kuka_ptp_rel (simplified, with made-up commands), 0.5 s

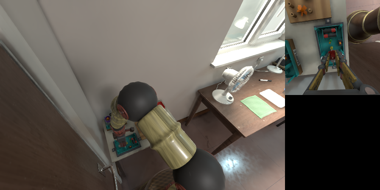R joints -33 18 41 100 0 22 -65, 430 258 65, 0 0 -100, -99 -15 0, 20. Torso joints 267. Camera 55 182 977, 66 -12 -74, -17 -99 0

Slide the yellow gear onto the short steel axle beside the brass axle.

PTP_REL {A1 6.71, A2 -7.49, A3 -2.85, A4 4.41, A5 -0.01, A6 6.16, A7 -6.74}
GRIP(24.7)
